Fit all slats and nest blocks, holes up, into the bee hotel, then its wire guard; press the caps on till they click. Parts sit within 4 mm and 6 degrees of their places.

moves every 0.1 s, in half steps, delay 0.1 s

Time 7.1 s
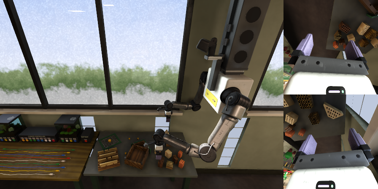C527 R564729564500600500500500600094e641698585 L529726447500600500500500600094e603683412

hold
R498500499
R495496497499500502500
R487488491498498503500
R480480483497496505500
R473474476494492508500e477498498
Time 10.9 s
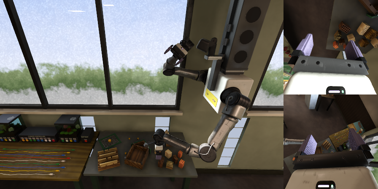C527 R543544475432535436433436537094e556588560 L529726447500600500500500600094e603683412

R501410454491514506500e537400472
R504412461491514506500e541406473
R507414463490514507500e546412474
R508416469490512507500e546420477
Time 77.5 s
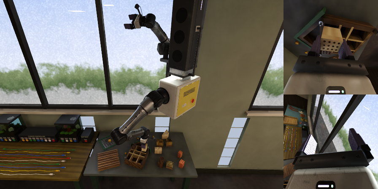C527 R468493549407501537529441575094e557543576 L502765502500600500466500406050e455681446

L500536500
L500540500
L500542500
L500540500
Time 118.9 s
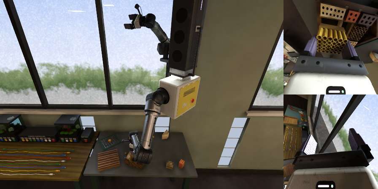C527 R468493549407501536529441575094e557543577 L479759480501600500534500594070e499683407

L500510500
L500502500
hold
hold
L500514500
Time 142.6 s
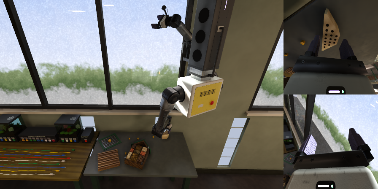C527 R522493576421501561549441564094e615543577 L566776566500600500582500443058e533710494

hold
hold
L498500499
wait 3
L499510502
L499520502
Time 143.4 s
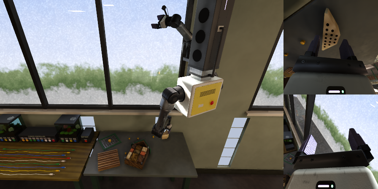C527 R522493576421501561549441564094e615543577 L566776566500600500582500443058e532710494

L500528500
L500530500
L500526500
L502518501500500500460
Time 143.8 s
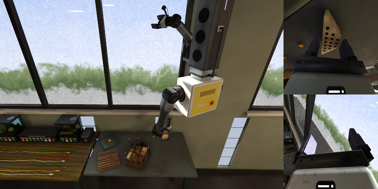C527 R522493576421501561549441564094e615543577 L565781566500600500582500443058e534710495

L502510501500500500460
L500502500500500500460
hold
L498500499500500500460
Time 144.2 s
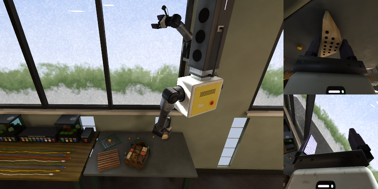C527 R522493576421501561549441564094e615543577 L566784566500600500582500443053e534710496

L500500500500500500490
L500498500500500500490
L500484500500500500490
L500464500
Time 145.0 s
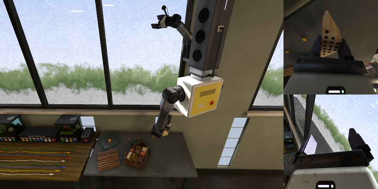C527 R522493576421501561549441564094e615543577 L563766565500600500586500449047e530710490

L420450447499440502500
L414468446499434502500
L411480446500434500500
L409486445500434500500
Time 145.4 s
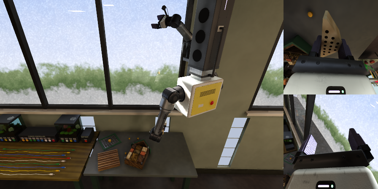C527 R522493576421501561549441564094e615543577 L548759555500600500599500486047e526709478

L409488445500434500500
L412490444500434500500
L412492444499434502500
L409494445499432502500
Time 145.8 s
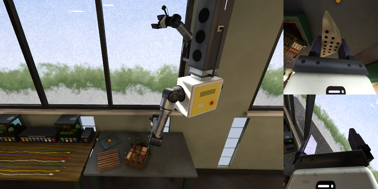C527 R522493576421501561549441564094e615543577 L529756543500600500594499534047e525705463

L411494446500432500500
L409494445500434500500
L411498446499436502500
L414504448499436502500
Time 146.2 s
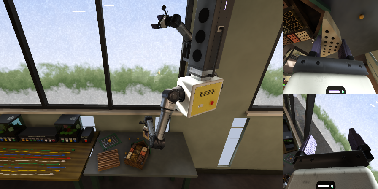C527 R522493576421501561549441564094e615543577 L510755531500600500567500574047e526702452

L427514455500444500500
L442524464500456500500
L466528478499474502500
L487526491
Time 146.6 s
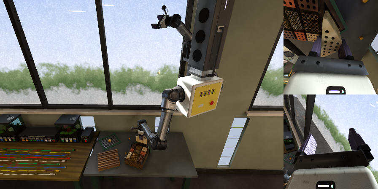C527 R522493576421501561549441564094e615543577 L496759522500600500535500594047e529702449

L498516499
hold
L500498503
hold
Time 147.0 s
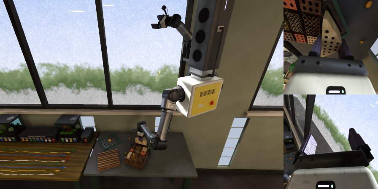C527 R522493576421501561549441564094e615543577 L495762521500600500533500594047e530702449

hold
hold
L500514500
L502528501
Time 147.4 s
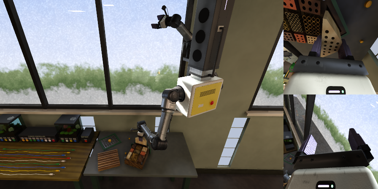C527 R522493576421501561549441564094e615543577 L495762522500600500533500594047e530702449

L502534501
L502534501
L500536500
L500538500
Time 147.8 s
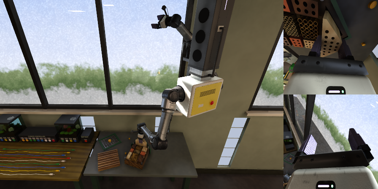C527 R522493576421501561549441564094e615543577 L495769522500600500533501594047e531703451

L500540500
L500540500
L500532500
L500520500500500500510
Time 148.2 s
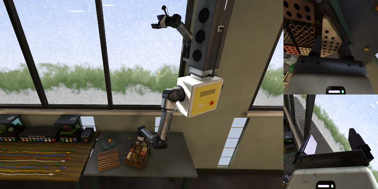C527 R522493576421501561549441564094e615543577 L495778522500600500533500594047e532704454

L500508500500500500506
hold
hold
hold
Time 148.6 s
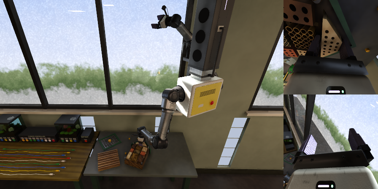C527 R522493576421501561549441564094e615543577 L495779522500600500533500594057e532705455

hold
hold
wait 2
L498484499
L498466499
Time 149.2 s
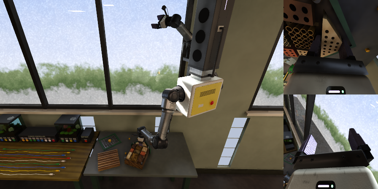C527 R522493576421501561549441564094e615543577 L495779522500600499533501594053e532705455

L497444500
L502434501
L502444501
L500464500
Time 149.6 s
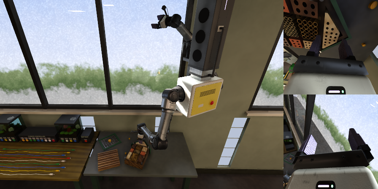C527 R522493576421501561549441564094e615543577 L495767522500600500533500594053e531703451

L500484500
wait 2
L500500500
B500501500
B503507500
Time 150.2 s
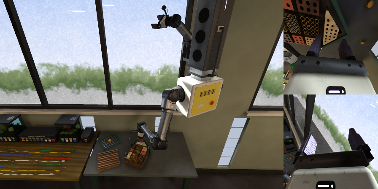C527 R522493576421501561549441564094e615543577 L495764522500600499533501594053e531703450

B509517500
B515529500
B519540500
B523548500
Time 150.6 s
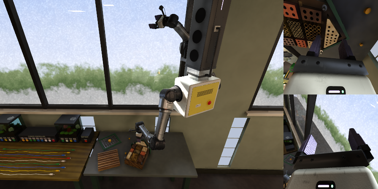C527 R515493576421501561549441564094e608543577 L489764522500600500533500594053e524703450

B527554500
B529558500
B529559500
B527555500
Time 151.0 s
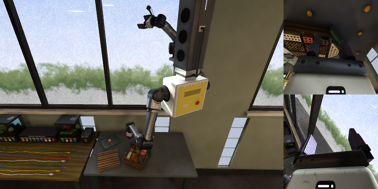C527 R491493576421501561549441564094e584543577 L464764522500600500533500594053e499703450

B525550500
B521542500
B516533500
B510522500
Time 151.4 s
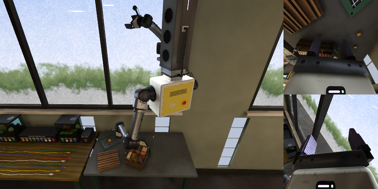C527 R465493576421501561549441564094e556543577 L437764522500600500533501594053e472703450

B505510500
hold
hold
hold
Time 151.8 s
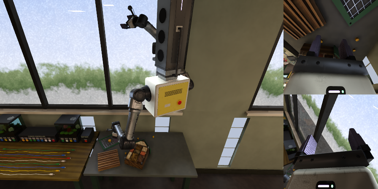C527 R460493576421501561549441564094e553543577 L433764522500600500533500594053e468703450

hold
hold
hold
L493504507500510500486
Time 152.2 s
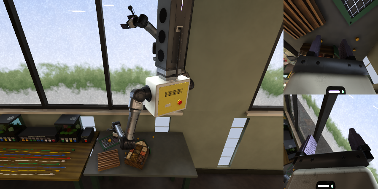C527 R460493576421501561549441564094e554543577 L433764522500600500533500594053e469703450

L481510516500522500500
L463516530500538500500
L451522541500552500500
L443526548500560500500
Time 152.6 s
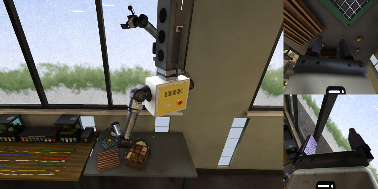C527 R460493576421501561549441564094e553543577 L428767526500600499552501586041e463702453

L443528548501562498500
L443530548501564498500
L442530547500564500500
L443534548500562500500
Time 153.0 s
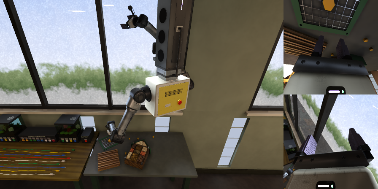C527 R460493576421501561549441564094e553543577 L416773536500600500584500554039e448700464

L446538548502560501500
L454542541502552501500
L463544530500542500500
L481538516500524500500
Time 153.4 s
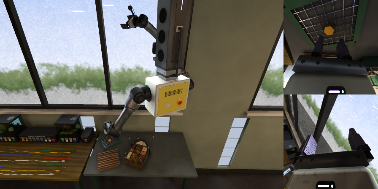C527 R460493576421501561549441564094e553543577 L405782545500600500599500516039e439698479

L493528507
L501516498500502500500
hold
hold
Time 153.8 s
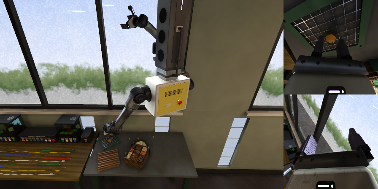C527 R460493576421501561549441564094e553543577 L404787547500600500600500509039e439698487

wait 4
L502500501
hold
hold
hold
L500516500
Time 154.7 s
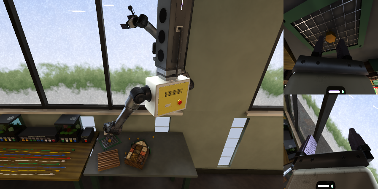C527 R460493576421501561549441564094e553543577 L404787547500600500600500509039e439698487

L500532500
L500536500
L500528500
L500516500
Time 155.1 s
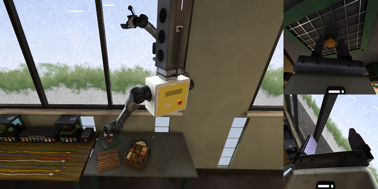C527 R460493576421501561549441564094e553543577 L404793547500600500600500509039e441699492

hold
hold
L498500499500500500461
hold
hold
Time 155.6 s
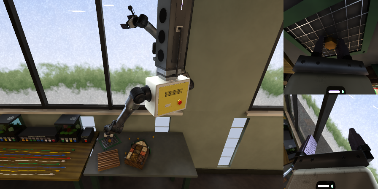C527 R460493576421501561549441564094e553543577 L404794547500600500600500509039e441699493

hold
hold
hold
L500496500
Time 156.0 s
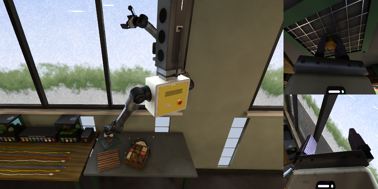C527 R460493576421501561549441564094e553543577 L403794547500600500600500509029e441699493

L500484500
L501464498
L501436498
L506412495500498500500
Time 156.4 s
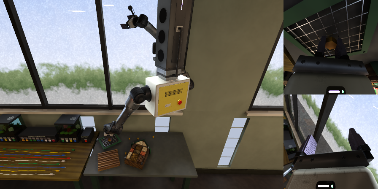C527 R460493576421501561549441564094e553543577 L404789547500600500600500509029e440699489

L530412479500492500500
L556428459500488500500
L578448445501484498500
L586462441501482498500
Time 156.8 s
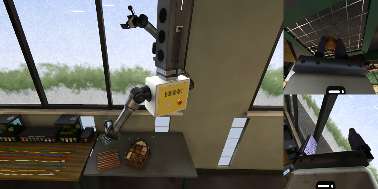C527 R460493576421501561549441564094e553543577 L412772541499600500599501515029e438696472

L590474439498480499500
L591480438498480499500
L591484438501480498500
L590486436500480500500e558496429
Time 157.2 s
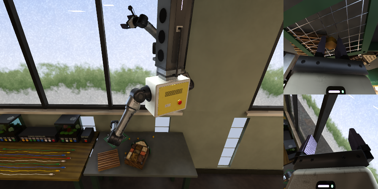C527 R460493576421501561549441564094e553543577 L431766529500600500596500529029e445695454

L590488439500480500500
L593488439500480500500
L591488438500480500500
L590488436498480499500
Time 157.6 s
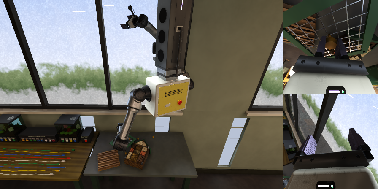C527 R460493576421501561549441564094e553543577 L452763514499600500590500544029e462693436

L590488439498480499500
L591490438500480500500
L591496438501480498500
L589500438501480498500
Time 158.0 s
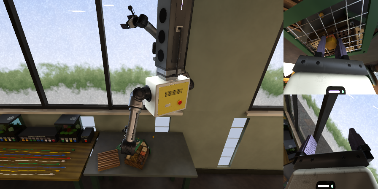C527 R460493576421501561549441564094e553543577 L469761503500600500583500556029e473689427

L577510447500484500500
L563520457500488500500
L536526477500492500500
L514524490
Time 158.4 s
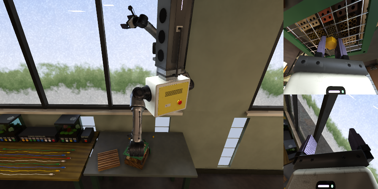C527 R460493576421502561549441564094e553543577 L484764492500600501576500565029e489683419

L500514500
hold
L500500500
hold
L500500500
L498508499
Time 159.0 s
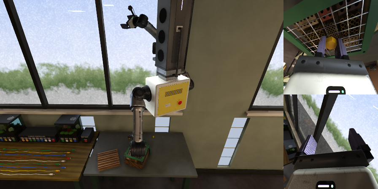C527 R460493576421501561549441564094e553543577 L485767492500600501576500565029e491683419

L498516499
L499516502
L500514500
L500514500
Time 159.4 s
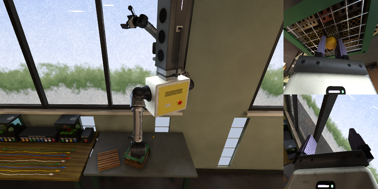C527 R460493576421501561549441564094e553543577 L485769492500600500576500565029e491684420

L500514500
L500512500
L500510500500502500510
L500506500500502500509
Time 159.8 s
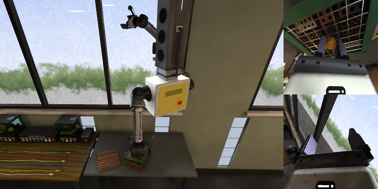C527 R460493576421501561549441564094e553543577 L485772492500600501576500565029e491685421

L500502500500500500500
hold
L500500500
hold
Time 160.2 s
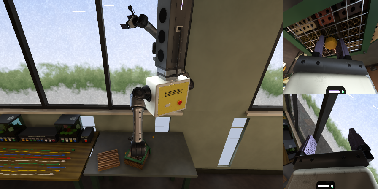C527 R460493576421501561549441564094e553543577 L485773492500600500576500565038e491686421

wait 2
L500482500
L499462502
L495432507500504500500
L492414519500508500490
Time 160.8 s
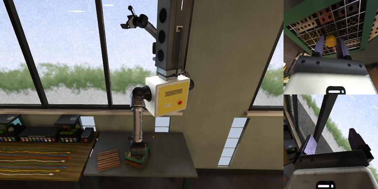C527 R460493576421501561549441564094e553543577 L485769492500600500576500565038e491684420

L482424546500520500500
L473450572500530500500
L465484590500538500500
L464512592499540502500
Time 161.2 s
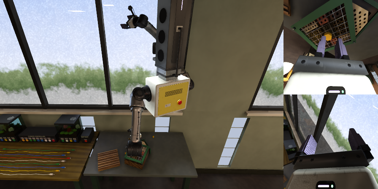C527 R460493576421501561549441564094e553543577 L481754501500600501584500554028e483686422

L462532594500540500500
L465542593500540500500
L462548591500540500500
L464550592500540500500
